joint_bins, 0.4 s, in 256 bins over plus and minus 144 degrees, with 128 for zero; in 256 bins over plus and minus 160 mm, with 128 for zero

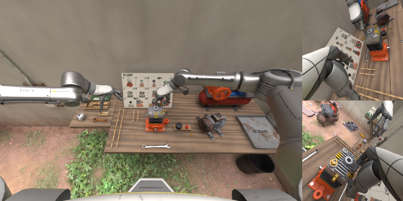R joints 70 49 -79 103 101 -47 -39, 592 -69 222, 1 -1 -100, -12 99 -2, 11, tips 17 31 122, 18 70 124, 7 47 80, -11 43 71. L joints 69 80 -91 129 60 -30 26, 548 235 280, 0 0 -100, -62 79 0, 104, tips 9 10 133, 25 -111 135, 7 -113 136, -11 -113 132. Torso joints 845. Base. Head 0 49. Camera 134 1 781, 66 0 -75, 0 -100 0

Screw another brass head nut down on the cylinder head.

130 117 132 111 138 101 88 27 128 128 128 128 128 128 128 128 128 128 128 128 128 128 128 128 128 128 128 254 128 128 128 128 128 128 128 128 128 128 128 128 129 128 128 128 128 128
